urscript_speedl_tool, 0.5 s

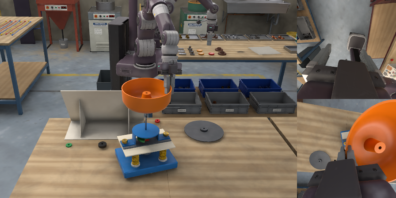R 98 557 1189, 1 95 -32, -94 -11 -33, 10. L 428 582 2058, 0 100 0, -22 0 -97, 94. Base. Camera 914, 1 45 89, 100 -2 0

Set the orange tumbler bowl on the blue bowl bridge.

speedl(in_tool([-0.006, -0.002, 0.016, 0.00, 0.00, 0.00]), a=5) # right
rq_move(255) # right
speedl(in_tool([-0.001, 0.000, 0.000, 0.00, 0.00, 0.00]), a=5) # left
rq_move(0) # left
set_base([0.000, 0.000, 0.000])
